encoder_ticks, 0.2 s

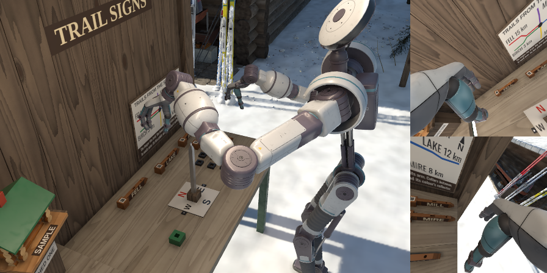R joints 30 38 -17 117 14 -97 52, 640 -340 235, 1 0 -100, 87 -50 1, 119, tips 21 -14 152, 30 130 154, 6 130 154. L joints 80 66 -54 108 57 -85 32, 696 419 484, -1 19 -98, -100 0 1, 63, tips 21 -15 153, 30 -98 155, 6 -99 155. Torso joints 552. Base. Camera -112 1559 1347, 38 -74 -56, -90 -43 -3
2385,2478,1858,3377,2210,946,2644,119,21,-14,152,30,130,154,6,130,154,2960,2795,1434,3279,2701,1085,2414,63,21,-15,153,30,-98,155,6,-99,155,552,0,0,2048

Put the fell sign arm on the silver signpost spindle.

2385,2477,1858,3376,2210,946,2644,119,21,-14,152,30,130,154,6,130,155,2925,2771,1412,3243,2641,1126,2410,62,22,-17,153,30,-99,155,6,-99,154,552,0,0,2048
